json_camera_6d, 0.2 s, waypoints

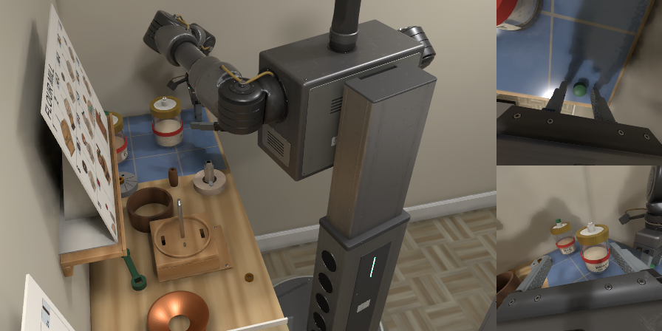R -144 -154 1562, -97 -3 23, 20 -62 76, 110. L -174 -180 1800, -1 78 63, -21 -62 76, 44. Base. Camera 1013, 0 -78 -63
{"right": {"position": [-0.144, -0.154, 1.562], "rotation": [-0.117, -0.784, -0.609, 0.198, -0.620, 0.759], "gripper": 0.110}, "left": {"position": [-0.174, -0.180, 1.800], "rotation": [-0.977, 0.130, -0.170, -0.214, -0.616, 0.758], "gripper": 0.044}, "base": [0.000, 0.000, 0.000]}

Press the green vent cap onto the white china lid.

{"right": {"position": [-0.144, -0.154, 1.562], "rotation": [-0.117, -0.784, -0.610, 0.198, -0.620, 0.759], "gripper": 0.110}, "left": {"position": [-0.174, -0.179, 1.801], "rotation": [-0.977, 0.130, -0.170, -0.213, -0.618, 0.757], "gripper": 0.044}, "base": [0.000, 0.000, 0.001]}
